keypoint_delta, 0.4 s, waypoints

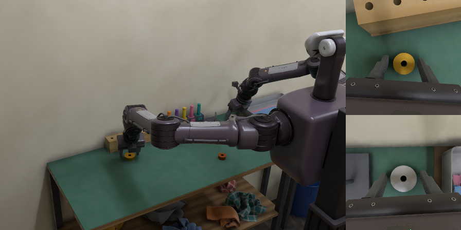R 340 1013 1839, -25 91 34, 81 0 58, 69. L -151 1013 1470, -11 91 41, 96 0 27, 61. Base. Camera 1038, 2 49 87, 100 -4 0

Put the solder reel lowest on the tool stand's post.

R500507500 L500507499497499500505499503 B500500500
